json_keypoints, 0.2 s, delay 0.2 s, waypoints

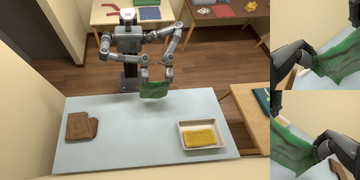R 574 160 309, 37 1 -93, 93 0 37, 2, tips 18 41 121, 25 60 124, 6 60 123, -13 57 121. L 572 351 312, 37 1 -93, -93 -2 -37, 1, tips 17 -42 122, 25 -61 125, 6 -59 124, -13 -54 121. Base. Camera 1184 52 1329, -47 1 -88, 2 100 0
{"right": {"points": [529.5, 158.9, 420.3, 563.4, 159.5, 304.6, 584.0, 159.6, 312.8], "thumb": [18.1, 41.2, 120.8], "index": [24.7, 60.0, 123.8], "middle": [5.6, 59.7, 123.4], "ring": [-13.4, 56.8, 120.9]}, "left": {"points": [527.3, 349.2, 423.7, 561.8, 350.5, 308.2, 581.7, 350.9, 316.2], "thumb": [16.8, -42.1, 121.7], "index": [24.7, -60.8, 124.9], "middle": [5.6, -59.4, 124.5], "ring": [-13.2, -54.4, 121.2]}, "base": [0.0, 0.0, 0.000]}

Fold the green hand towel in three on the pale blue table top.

{"right": {"points": [529.9, 158.1, 420.4, 563.7, 159.0, 304.8, 582.8, 159.1, 312.2], "thumb": [18.7, 48.4, 118.2], "index": [24.7, 54.1, 121.8], "middle": [5.6, 57.3, 122.4], "ring": [-13.7, 57.5, 121.0]}, "left": {"points": [527.5, 348.3, 424.5, 561.8, 349.5, 309.1, 580.4, 349.8, 316.3], "thumb": [18.2, -51.3, 118.6], "index": [23.8, -51.0, 121.7], "middle": [5.6, -56.5, 122.6], "ring": [-13.3, -54.6, 121.1]}, "base": [0.2, 0.0, 0.000]}
